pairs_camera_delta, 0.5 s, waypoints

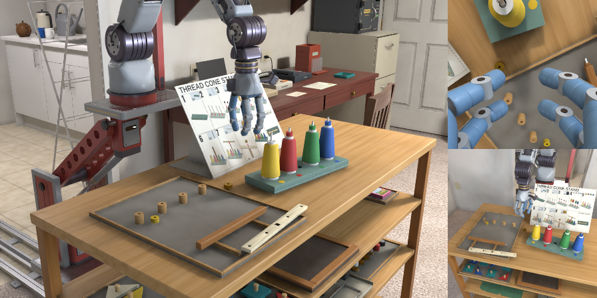R 59 -58 1329, 1 94 33, 41 29 -86, 33, tips 18 -24 146, 18 24 147, -18 24 146, -18 -24 147. Base. Camera 564, 0 -95 -32

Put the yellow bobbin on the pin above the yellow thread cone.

position x=-96 y=+54 z=-73 rotation rx=-0.6 ry=-49.9 rz=-16.6 grip=-1 thumb thumb_x=+0 thumb_y=+0 thumb_z=+0 index index_x=+0 index_y=+0 index_z=+0 middle middle_x=+0 middle_y=+0 middle_z=+0 ring ring_x=+0 ring_y=+0 ring_z=+0 | base forward=+0 left=+0 turn_left=+0.0
